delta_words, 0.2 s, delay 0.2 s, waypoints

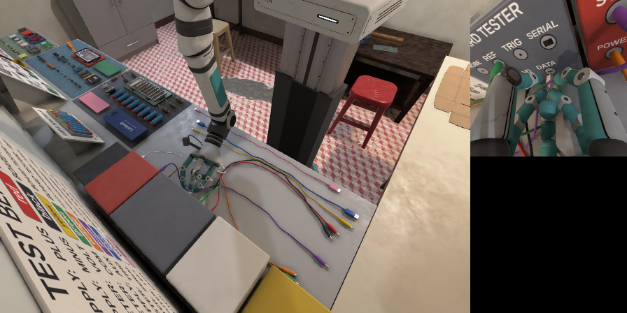R -152 625 346, -38 39 -84, 5 92 40, 22, tips 0 -29 147, 27 -9 146, 4 6 146, 12 -17 93, -8 -3 147. Base. Camera 669, -2 80 60, 100 3 0

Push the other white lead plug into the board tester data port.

R left 2 down 1 near 2 tipnear 2 cw 1 tipright 1 close 4t500500500i500500500m495495496r500500500l503502498 B500499500
